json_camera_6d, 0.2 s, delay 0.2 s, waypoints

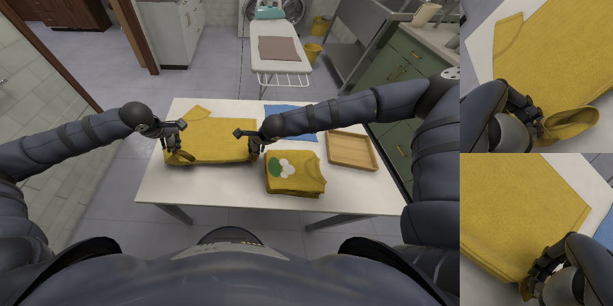R 94 8 636, -2 76 66, -14 -65 75, 0, tips 16 46 121, 20 59 125, 4 58 125, -12 54 122, -28 55 109. L -207 -6 584, -1 77 64, -9 64 -76, 0, tips 14 -49 121, 22 -57 126, 4 -51 123, -12 -49 122, -28 -51 110. Base. Head 0 57. Camera 592, 0 -54 -84
{"right": {"position": [0.094, 0.008, 0.636], "rotation": [-0.990, 0.079, -0.115, -0.138, -0.650, 0.747], "gripper": 0.000, "thumb": [0.016, 0.046, 0.121], "index": [0.020, 0.059, 0.125], "middle": [0.004, 0.058, 0.125], "ring": [-0.012, 0.054, 0.122], "little": [-0.028, 0.055, 0.109]}, "left": {"position": [-0.207, -0.006, 0.584], "rotation": [0.996, 0.070, -0.061, -0.092, 0.640, -0.763], "gripper": 0.000, "thumb": [0.014, -0.049, 0.121], "index": [0.022, -0.057, 0.126], "middle": [0.004, -0.051, 0.123], "ring": [-0.012, -0.049, 0.122], "little": [-0.028, -0.051, 0.110]}, "base": [0.000, 0.000, 0.000], "head": [0.001, 0.999]}

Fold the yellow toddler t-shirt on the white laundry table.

{"right": {"position": [0.094, -0.004, 0.637], "rotation": [-0.995, 0.044, -0.091, -0.099, -0.598, 0.795], "gripper": 0.000, "thumb": [0.019, 0.063, 0.112], "index": [0.020, 0.044, 0.119], "middle": [0.005, 0.051, 0.122], "ring": [-0.012, 0.055, 0.122], "little": [-0.028, 0.055, 0.109]}, "left": {"position": [-0.207, -0.041, 0.595], "rotation": [0.998, 0.048, -0.035, -0.057, 0.591, -0.804], "gripper": 0.000, "thumb": [0.018, -0.067, 0.111], "index": [0.020, -0.038, 0.118], "middle": [0.005, -0.047, 0.121], "ring": [-0.012, -0.049, 0.122], "little": [-0.028, -0.050, 0.110]}, "base": [0.000, 0.000, 0.000], "head": [-0.002, 0.999]}
